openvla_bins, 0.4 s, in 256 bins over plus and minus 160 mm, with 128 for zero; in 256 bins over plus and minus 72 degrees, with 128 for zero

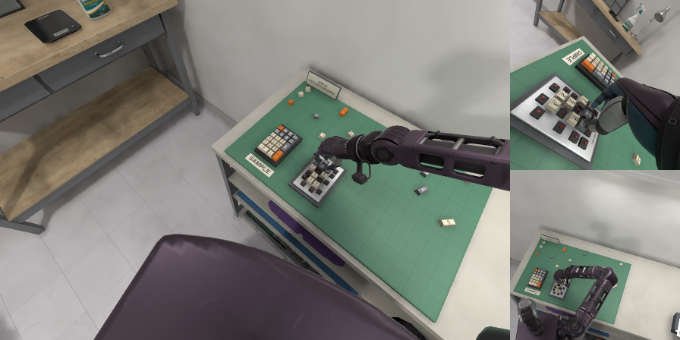R 197 -18 609, 0 46 89, -74 -60 31, 13, tips 12 22 104, 12 58 106, 6 36 61, -8 34 55, -18 34 47. Base. Camera 586, 0 -46 -89

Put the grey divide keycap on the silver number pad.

136 131 121 123 133 125 36 128 128 128 128 128 128 127 128 128 128 128 128 128 128 129 128 128 128
